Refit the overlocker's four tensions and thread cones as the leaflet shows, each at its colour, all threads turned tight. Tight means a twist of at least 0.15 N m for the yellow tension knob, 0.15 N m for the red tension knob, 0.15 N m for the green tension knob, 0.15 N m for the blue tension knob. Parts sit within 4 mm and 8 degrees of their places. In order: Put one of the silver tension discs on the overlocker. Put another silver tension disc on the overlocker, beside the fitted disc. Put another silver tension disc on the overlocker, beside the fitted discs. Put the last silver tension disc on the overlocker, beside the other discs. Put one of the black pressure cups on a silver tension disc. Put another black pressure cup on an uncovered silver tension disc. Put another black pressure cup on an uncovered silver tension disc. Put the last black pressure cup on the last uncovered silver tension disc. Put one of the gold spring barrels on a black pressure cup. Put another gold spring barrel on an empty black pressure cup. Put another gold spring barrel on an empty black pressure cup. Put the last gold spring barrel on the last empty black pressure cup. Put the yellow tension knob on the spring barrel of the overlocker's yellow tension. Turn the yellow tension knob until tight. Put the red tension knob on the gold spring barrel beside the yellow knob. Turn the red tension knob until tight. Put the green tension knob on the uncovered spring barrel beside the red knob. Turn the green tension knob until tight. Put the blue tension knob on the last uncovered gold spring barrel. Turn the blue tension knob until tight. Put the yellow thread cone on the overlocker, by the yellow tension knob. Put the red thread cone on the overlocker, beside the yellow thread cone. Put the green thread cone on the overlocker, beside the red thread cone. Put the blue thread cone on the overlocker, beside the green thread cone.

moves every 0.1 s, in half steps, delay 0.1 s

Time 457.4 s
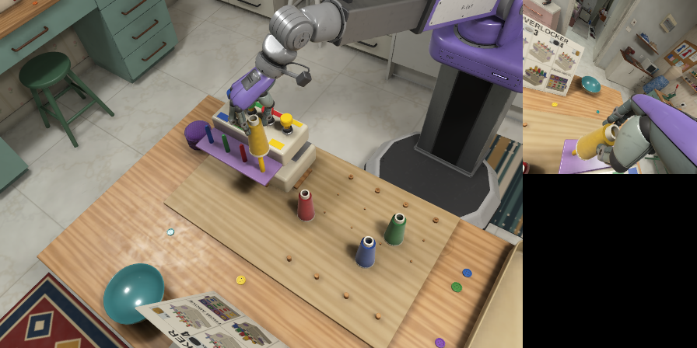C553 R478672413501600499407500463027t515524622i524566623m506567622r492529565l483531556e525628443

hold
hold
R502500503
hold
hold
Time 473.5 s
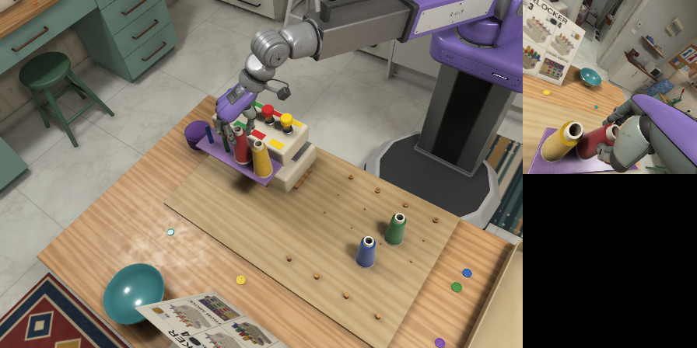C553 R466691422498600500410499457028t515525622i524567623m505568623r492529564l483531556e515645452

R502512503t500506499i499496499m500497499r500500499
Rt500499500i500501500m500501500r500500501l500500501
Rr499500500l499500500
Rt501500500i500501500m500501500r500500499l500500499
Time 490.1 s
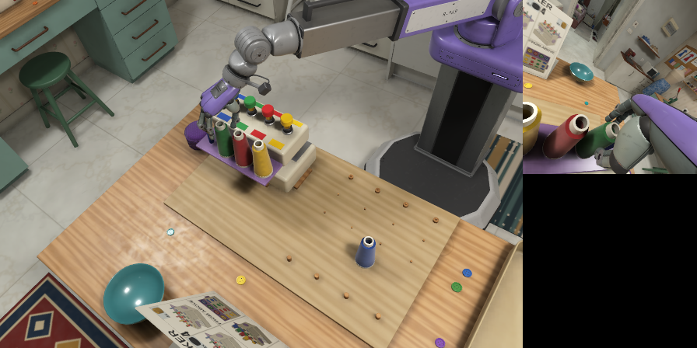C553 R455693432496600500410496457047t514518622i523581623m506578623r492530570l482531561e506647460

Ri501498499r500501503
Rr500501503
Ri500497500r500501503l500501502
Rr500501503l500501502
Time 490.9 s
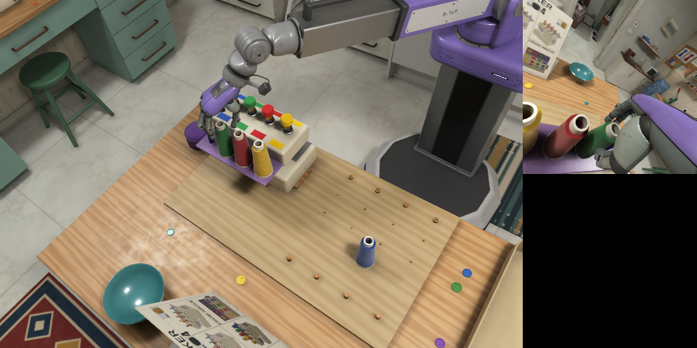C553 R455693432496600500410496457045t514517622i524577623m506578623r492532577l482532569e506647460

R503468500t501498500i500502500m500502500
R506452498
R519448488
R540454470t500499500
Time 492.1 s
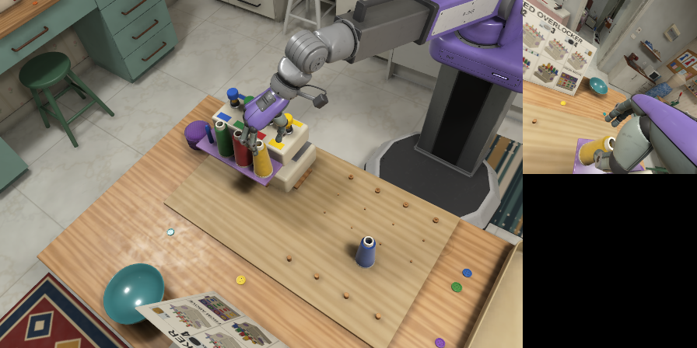C553 R488683404496600500410497457049t515516622i524579623m506580623r492532578l482532570e535638437

R587534433
R587538435
R587536435499498498500
R589536436498498497500
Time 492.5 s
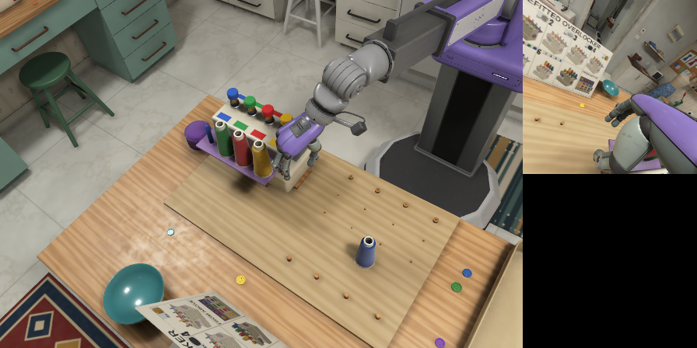C553 R505690390497600500410498457049t515516622i524579623m506580623r492532578l482532570e550644426

R588536437
R588536437500500497500
R588538437
R588542437
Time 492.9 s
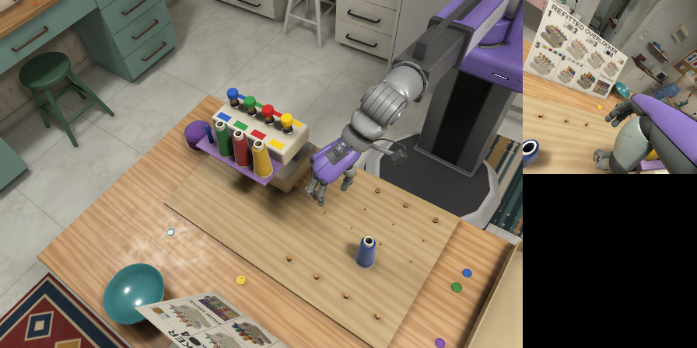C553 R522697377499600500410499457049t515516622i524579623m506580623r492532578l482532570e564650414

R581550442499500498500
R572564449
R556572461
R536574475
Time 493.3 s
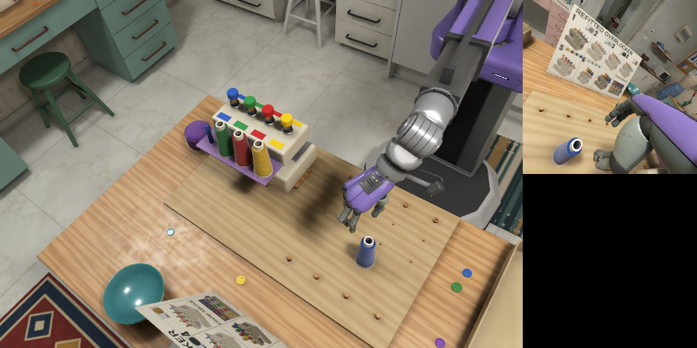C553 R537709366499600500410499457049t515515622i524579623m506580623r492532578l482532570e576660405

R517562490499500498500
R506548498
R502530503
R501518504
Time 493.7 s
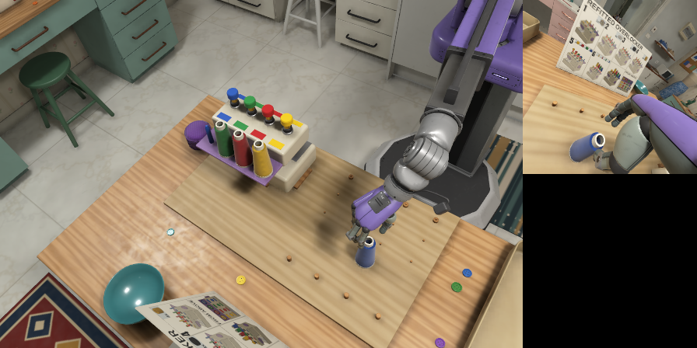C553 R539719364500600500410500457049t515515622i524579623m506580623r492532578l482532570e578668404

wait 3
R500500503
hold
R498502504
hold
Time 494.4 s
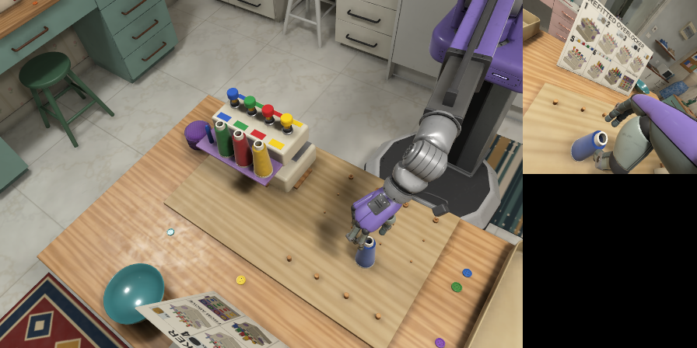C553 R539721364500600500410500457049t515515622i524579623m506580623r492532578l482532570e578669404

R498500504
hold
hold
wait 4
R501518502
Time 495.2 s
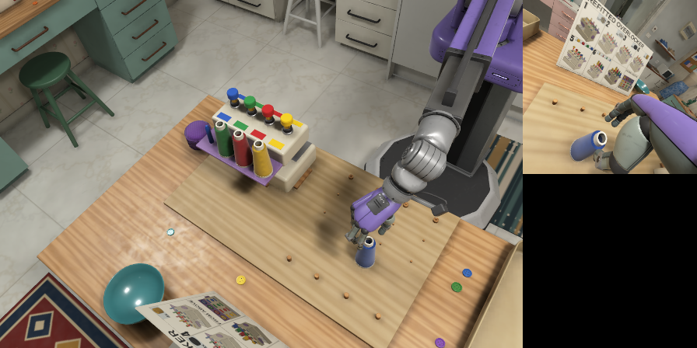C553 R539721364500600500410500457049t515515622i524579623m506580623r492532578l482532570e577669404

R500536500
R500544500
R500540503
R501530504
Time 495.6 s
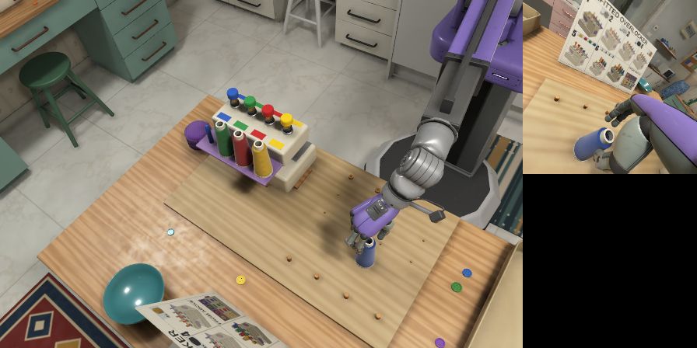C553 R539727364500600500410500457049t515515622i524579623m506580623r492532578l482532570e577674404

R500520503
R500510503
R500506503
hold
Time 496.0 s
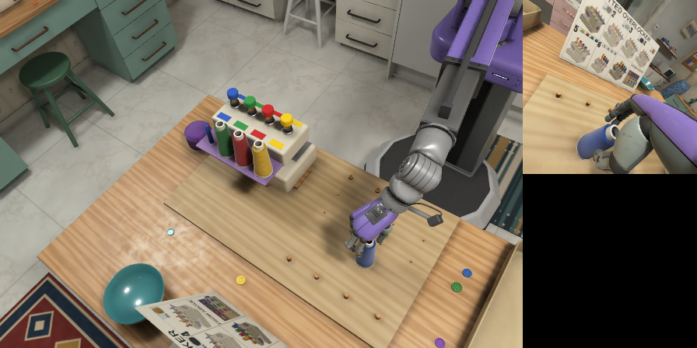C553 R539731364500600500410500457049t515515622i524579623m506580623r492532578l482532570e577678404

Rt500503500i500496500m500496500
Rt500505500i500495500m500495500
Rm500494500
Ri500496500m500494500
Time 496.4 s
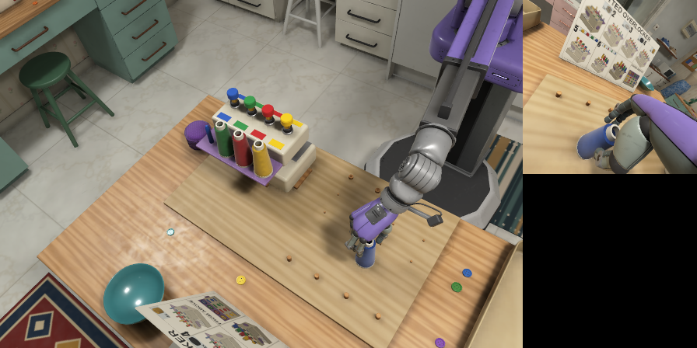C553 R539731364500600500410500457042t515519622i524576623m506576623r492532578l482532570e577678404

Ri500496500m500494500
Rt500503500i500496500m500494500
Rt500504500i500496500m500494500
Rt500505500i500497500m500494500
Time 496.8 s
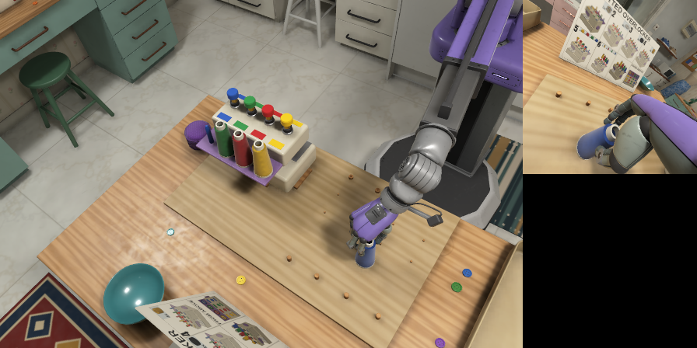C553 R539731364500600500410500457033t515522622i524570623m506569623r492532578l482532570e577678404

Rt499500500i500497501m500499500
Ri500497500
Rt500500499i500495500
Ri500492499
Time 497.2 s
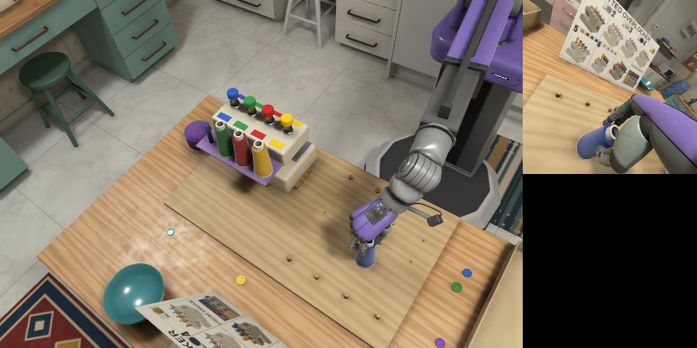C553 R539731364500600500410500457032t515521622i524567623m506569624r492532578l482532570e577678404

Rt501506499i499497500m500496499
Rt501516496i499494498m500492497r500499497l501500498
Rt502525493i498491497m500489495r500499496l502499496
Rt502525492i498488497m500488495r500499496
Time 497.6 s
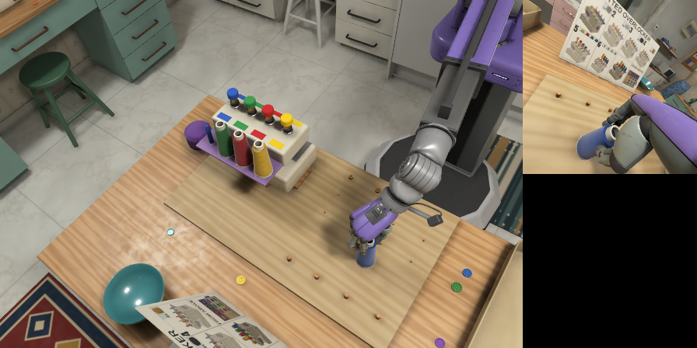C553 R539731364500600500410500457028t515523622i524566623m506567623r492531576l482532568e577678404

Rr500499496l502500496
Rr500499496l502500496
Rt503523493i498488497r500499496
Rr500499496l501499496
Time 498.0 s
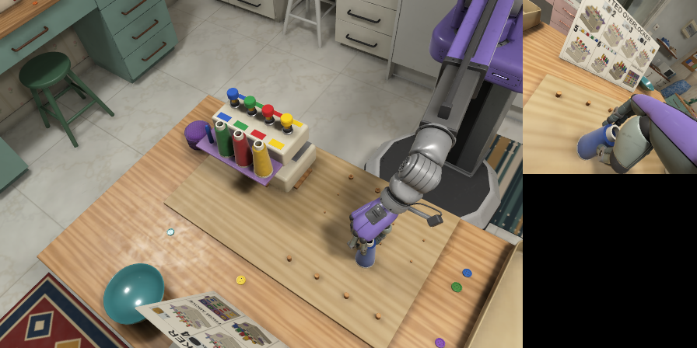C553 R539731364500600500410500457028t515523622i524565623m506567623r492530572l484531563e577678404

Rr500499496l500499496
hold
Rr500499496l500500497
Rr500499496
R501494502
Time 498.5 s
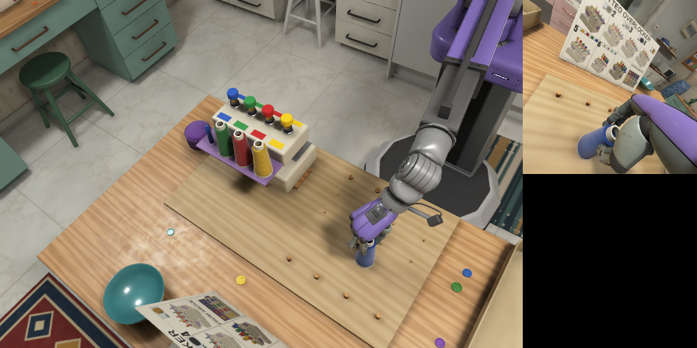C553 R539731364500600500410500457028t515523622i524565623m506567623r492528567l483530558e577678404

R501482502r500500497l500501499
R500464503
R498446504
R492428509r499501498
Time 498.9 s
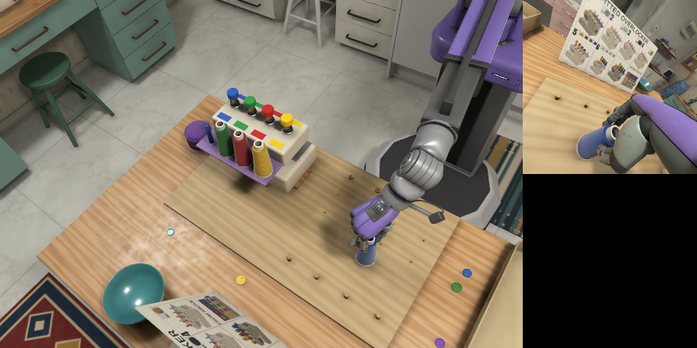C553 R539725364500600500410500457028t515523622i524565623m506567623r492528565l483531557e577673404

R483414518
R470404527
R458402537
R445406543
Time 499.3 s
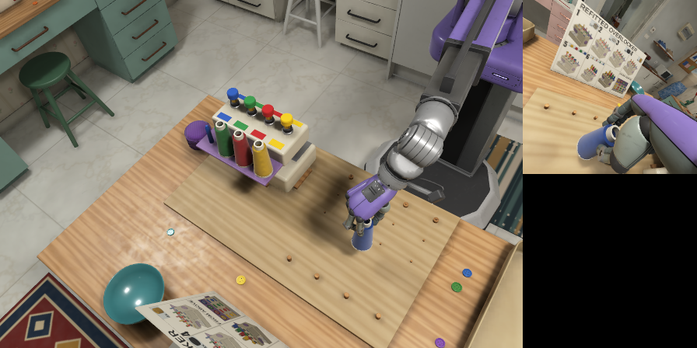C553 R534706368500600500410500457028t515523622i524565623m506567623r492529564l483531556e573657408

R439412548
R437418552
R433422555
R432426556
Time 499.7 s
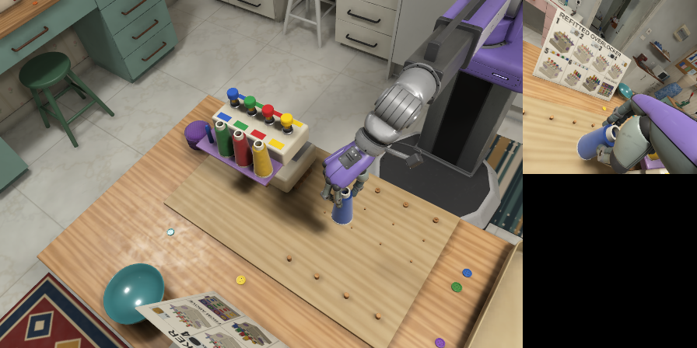C553 R521690378500600500410500457028t515523622i524565623m506567623r492529564l483531556e562643416

R429426558
R427430559
R425434561
R423436565
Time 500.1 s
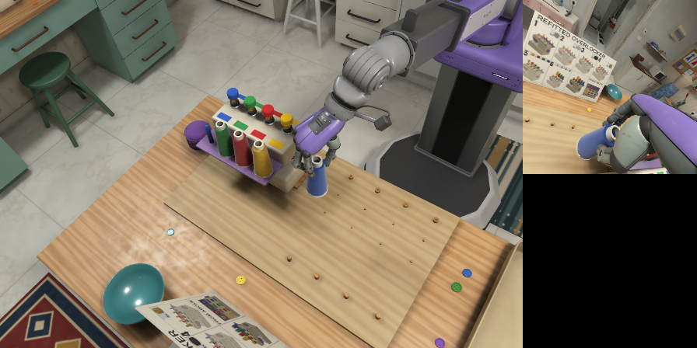C553 R509677388500600500410500457028t515523622i524565623m506567623r492529564l483531556e553634423

R422438566
R422444566
R419448565
R419454568
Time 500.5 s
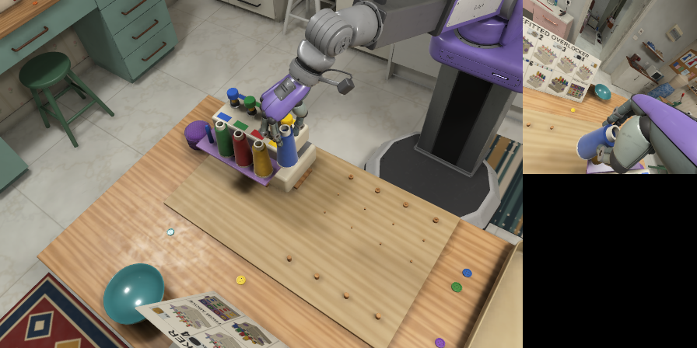C553 R491664402500600500410500457028t515523622i524565623m506567623r492529564l483531556e536621436

R415458571
R414464572
R411472571
R411480571
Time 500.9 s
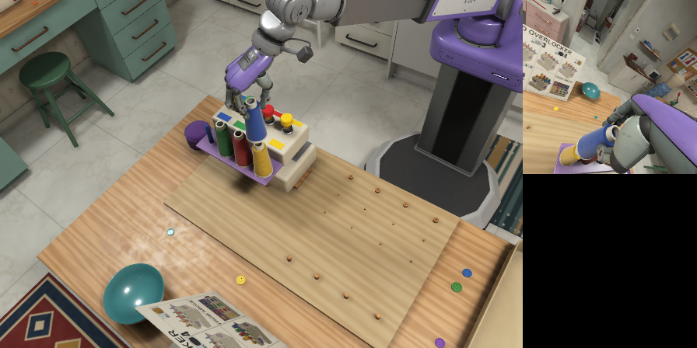C553 R474657416500600500410500457028t515523622i524565623m506567623r492529564l483531556e520614447

R409486573
R412496573
R411508574
R416526568
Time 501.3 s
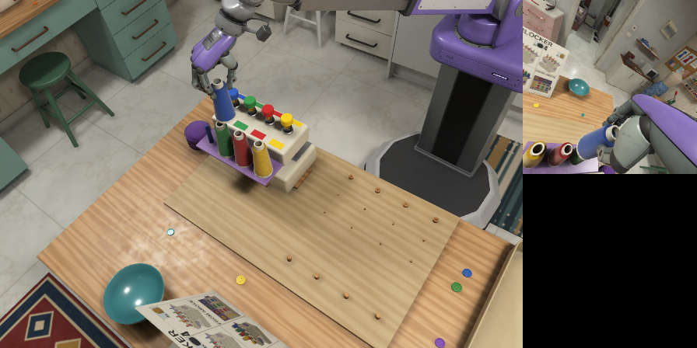C553 R456656430500600500410500457028t515523622i524565623m506567623r492529564l483531556e504613459

R421546561
R441558549
R464566532
R485560516
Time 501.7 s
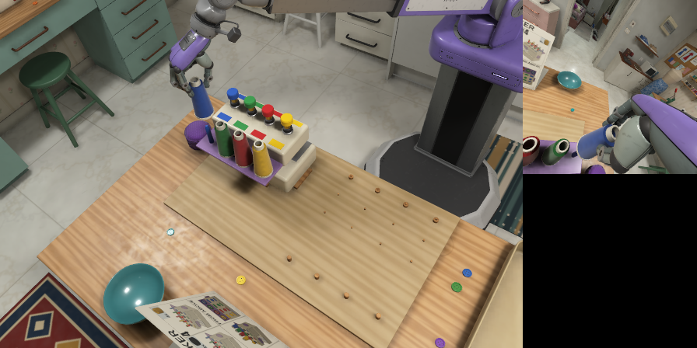C553 R443666440500600500410500457028t515523622i524565623m506567623r492529564l483531556e492622467

R496548505
R501528502
R501516502
hold
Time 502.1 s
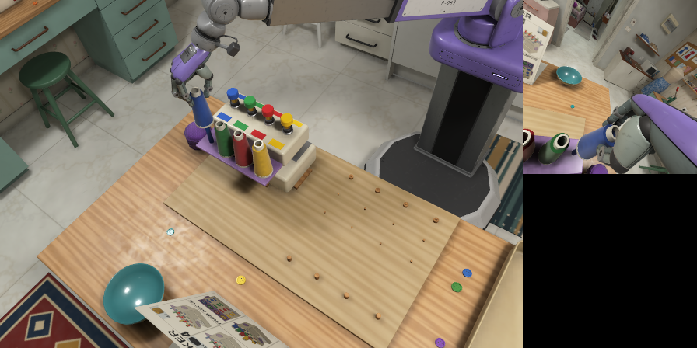C553 R442673441500600500410500457028t515523622i524565623m506567623r492529564l483531556e492628467

hold
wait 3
R506500501
hold
hold
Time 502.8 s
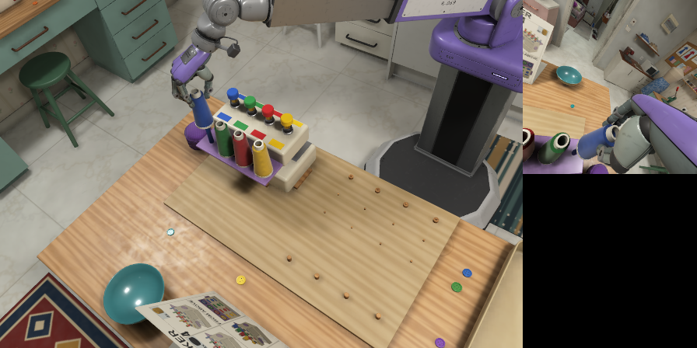C553 R442674441500600500410500457028t515523622i524565623m506567623r492529564l483531556e492628467

R501498502t504523493
hold
hold
hold
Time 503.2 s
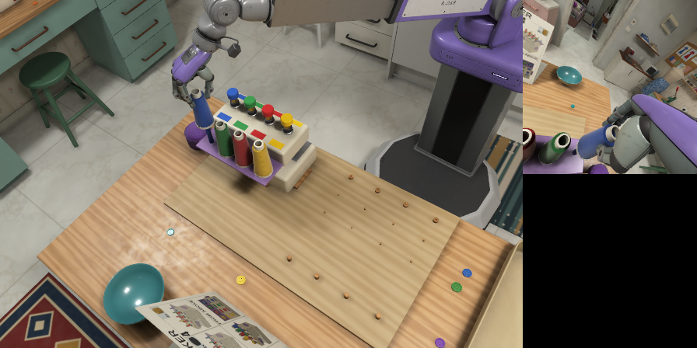C553 R442674441500600500410500457028t515523622i524565623m506567623r492529564l483531556e492628467

hold
hold
R503506500
R503512500
R503514500
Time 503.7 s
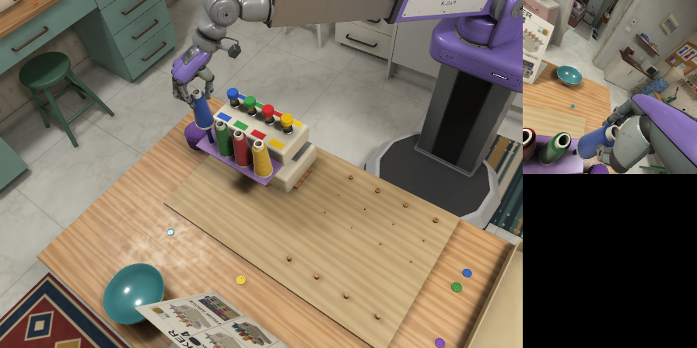C553 R443675440500600500410500457028t515523622i524565623m506567623r492529564l483531556e492629467

R501512502
R501512502
R502512503
R502510503
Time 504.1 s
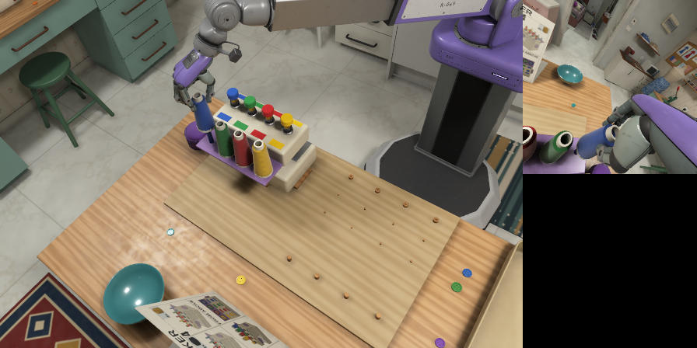C553 R443677440500600500410500457028t515523622i524565623m506567623r492529564l483531556e492631467

hold
hold
hold
R501514502
R501530502
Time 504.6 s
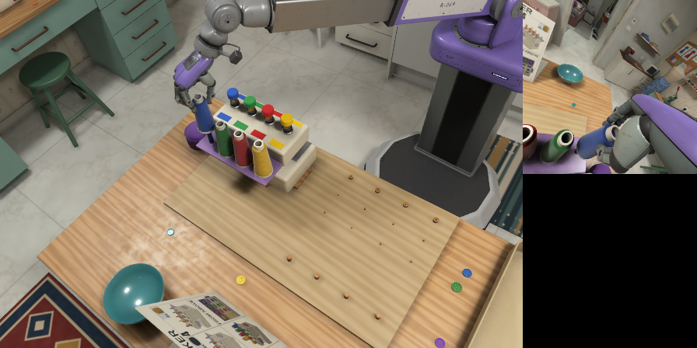C553 R443678441500600500410500457028t515523622i524565623m506567623r492529564l483531556e492633467

R501544502
R503548500
R503550500
R503546500
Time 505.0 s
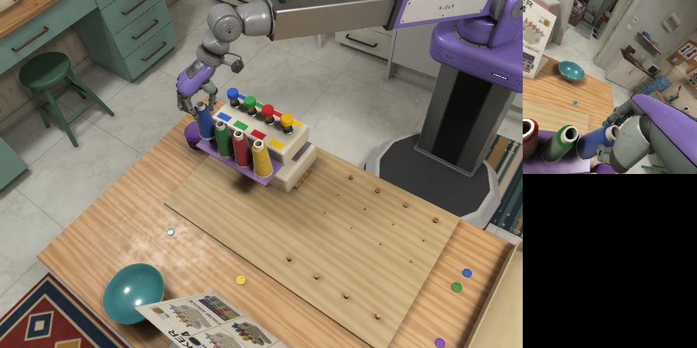C553 R443687440500600500410500457028t515523622i524565623m506567623r492529564l483531556e492641467

R502532503
R502522503t502518495i499491498m499492497r500500499
R501510502t501506498i500497499m500497499
Rt500499500i500501500m500501500r499500500
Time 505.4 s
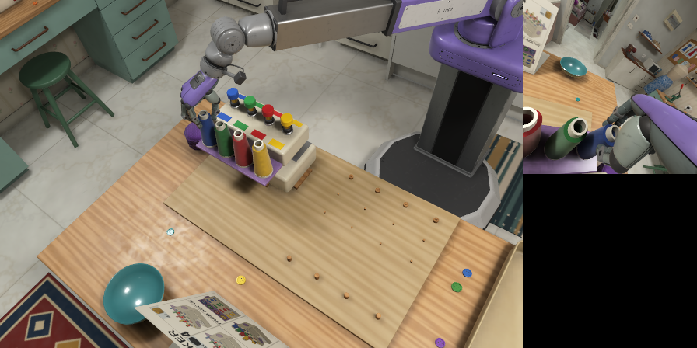C553 R443693441500600500410500457028t515523622i524565623m506567623r492529564l483531556e492646467

Rr499500500
Rt500499500i499501500m500501500r500500499
Rm500501500r500500499
Rt500498500i500503500m500503500
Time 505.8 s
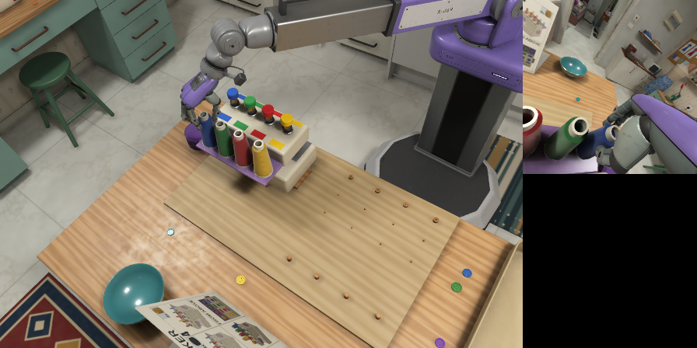C553 R443693440500600500410500457032t515521622i524567623m506569623r492529565l483531557e492646467

Rt500495500i500509500m500507500r500500503l500500502
Rt500494500i500510500m500508500r500501506l500499506
Rt500497500l500500510
Rt499500500l500500506
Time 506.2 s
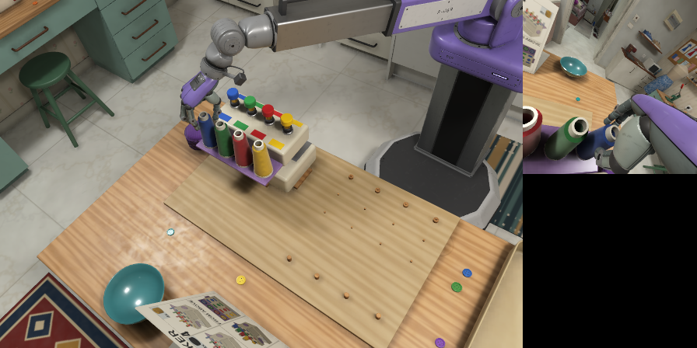C553 R443693440500600500410500457044t515516622i524576623m506576623r492529569l482531560e492645467

Rt500501500r500501503l500501507
Rt500501500r500501503l500501506
Rl500502506
Rr499501503l500501502
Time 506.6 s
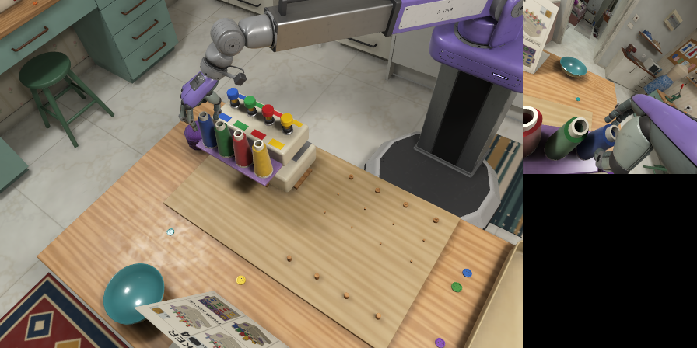C553 R443693440500600500410500457046t515517622i524578623m506577623r492531574l482531568e492645467

Rr499501503l500501502
hold
Rr500500502
R502494503
R502482503
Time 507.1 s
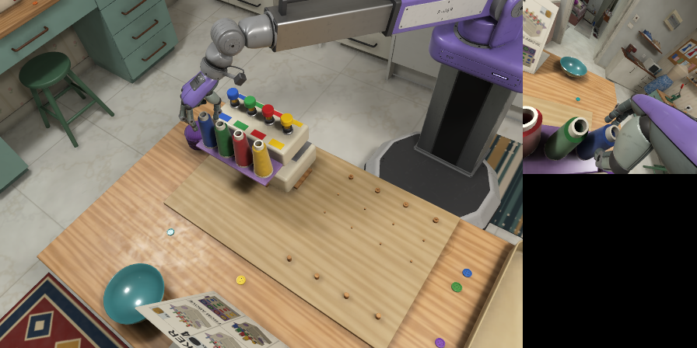C553 R443693440500600500410500457045t515517622i524578623m506577623r491532578l481532570e492645467

R502464503t500497500i500504500m500504500
R504446502t500493500i500507500m500508500
R518434507t500490500i500510500m500510500
R540428517t500490500i500509500m500509500
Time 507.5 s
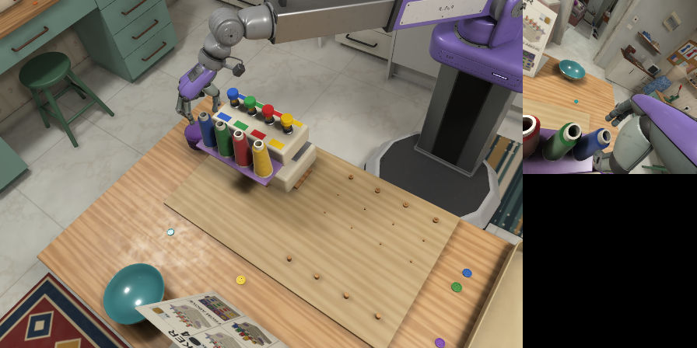C553 R443685441500600500410500457054t515513622i524582623m506583623r491531578l481532570e492640467

R562426526m500506500
R574424532
R576428531
R566440528
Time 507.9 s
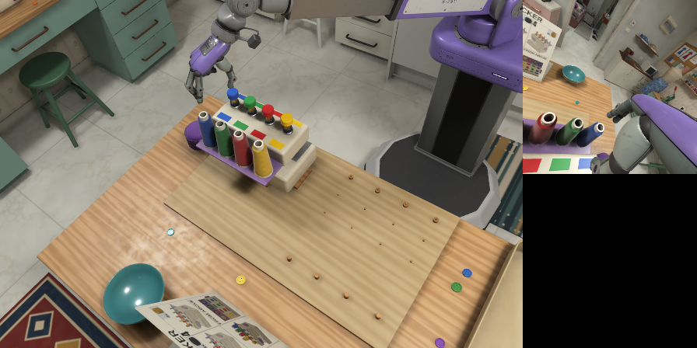C553 R457668446499600500410499457070t515505622i524590623m506590623r491531578l481532570e506625472

R552458523
R539470519
R526482511
R515490506
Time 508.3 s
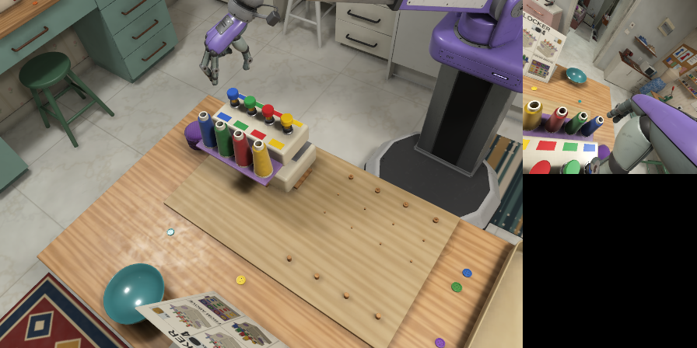C553 R465662449499600500410499457070t515505622i524590623m506590623r491531578l481532570e514619476

R508496504
hold
hold
hold
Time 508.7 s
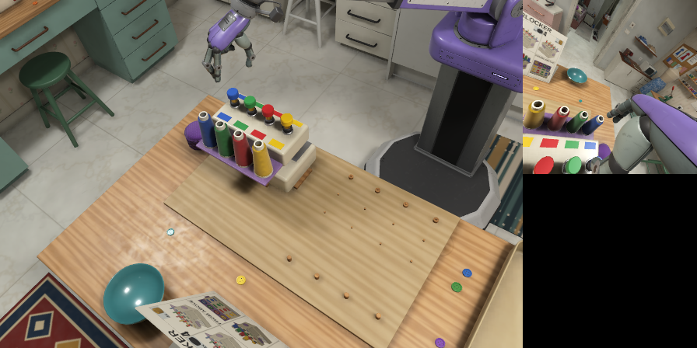C553 R466661449500600500410500457070t515505622i524590623m506590623r491531578l481532570e515618476

hold
hold
hold
hold
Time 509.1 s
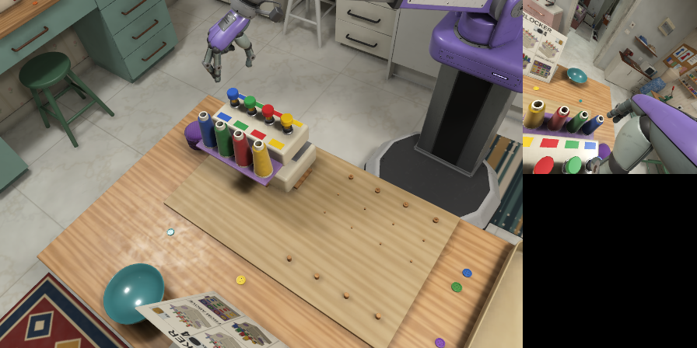C553 R466661449500600500410500457070t515505622i524590623m506590623r491531578l481532570e514618476

hold
hold
hold
hold
